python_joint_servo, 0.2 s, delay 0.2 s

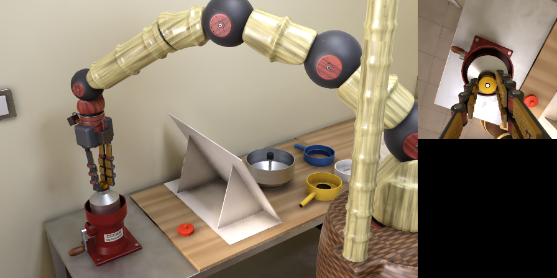R joints -44 51 10 59 0 59 -168, 592 539 1004, 0 0 -100, 52 -85 0, 28. Torso joints 319. Camera -569 737 1656, 82 -37 -43, -43 -90 -3
arm.servo_j([-0.763, 0.897, 0.173, 1.031, 0.001, 1.031, -2.932])
arm.gripper.move(0.028)
torso.move(0.319)

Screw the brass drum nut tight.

arm.servo_j([-0.762, 0.905, 0.158, 1.040, 0.001, 1.031, -2.627])
arm.gripper.move(0.017)
